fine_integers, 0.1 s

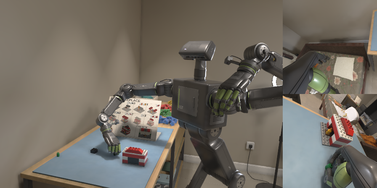R 415 -254 813, 0 0 -100, -25 97 0, 3, tips 17 33 106, 18 59 108, 7 44 70, -9 40 62, -21 39 56. L 276 403 1228, 0 0 -100, -100 0 0, 96, tips 15 12 123, 21 -106 124, 4 -106 125, -13 -107 122, -28 -104 102. Base. Camera 909 902 1410, -49 -85 -18, -87 50 3
41541,-25442,81327,3887,-31141,3,327,1745,3291,10620,1844,5876,10774,665,4358,6962,-947,4013,6171,-2069,3934,5568,27649,40264,122813,22206,-22204,8,9600,1502,1201,12308,2111,-10567,12423,399,-10620,12530,-1256,-10690,12154,-2815,-10437,10222,0,0,0

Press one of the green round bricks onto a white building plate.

41545,-25437,81322,3888,-31140,2,0,1845,3991,10320,1954,5238,10498,665,4358,6662,-947,4013,5871,-2025,4004,5426,27638,40267,122815,22203,-22200,13,9600,1501,1197,12309,2112,-10565,12424,399,-10619,12530,-1257,-10691,12154,-2816,-10436,10223,0,-6,1
